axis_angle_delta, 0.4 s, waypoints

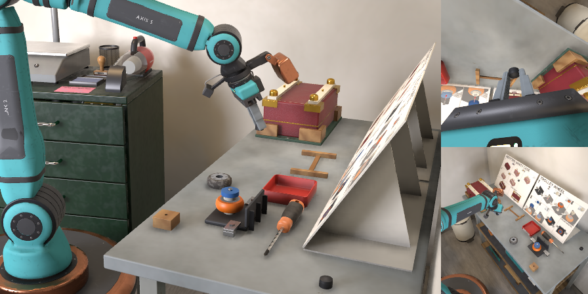R 453 438 892, 22 36 -90, -86 52 0, 21. Camera 1403 -650 1329, -67 67 -33, 70 71 1

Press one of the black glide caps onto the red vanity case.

position: -4.6 17.1 6.6; rotation: 0.90 0.31 0.31 0.3; gripper: 0.0
